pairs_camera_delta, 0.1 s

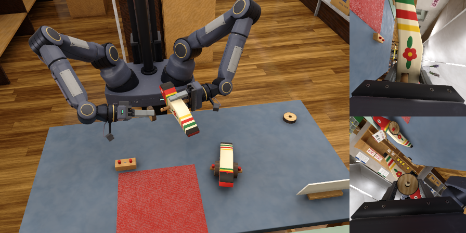R -96 -10 1075, 96 1 28, -28 8 96, 56. L -9 -47 1101, -90 34 -29, -3 -69 -72, 49. Base. Camera 1717, -5 -73 -69

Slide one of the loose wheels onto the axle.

R: position x=+16 y=-6 z=+7 rotation rx=-0.1 ry=+0.0 rz=+0.0 grip=-10 | L: position x=+0 y=+0 z=+0 rotation rx=-0.1 ry=+0.0 rz=+0.0 grip=-10 | base forward=+0 left=+0 turn_left=+0.0
